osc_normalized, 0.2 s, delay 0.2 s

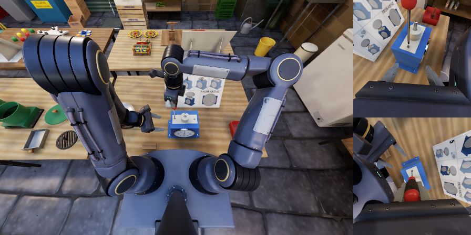R 365 11 327, 0 0 -100, 96 -29 0, 29. L 322 91 185, 21 -66 -72, -95 -30 0, 72. Base. Head 0 62. Camera 37 0 788, 47 0 -88, 0 -100 0

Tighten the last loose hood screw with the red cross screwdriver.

[-0.001, -0.002, -0.035, 0.000, 0.000, 0.000, 1.00, 0.000, 0.000, 0.000, 0.000, 0.000, 0.000, -0.31, 0.000, 0.000, 0.000, 0.000, 0.000]
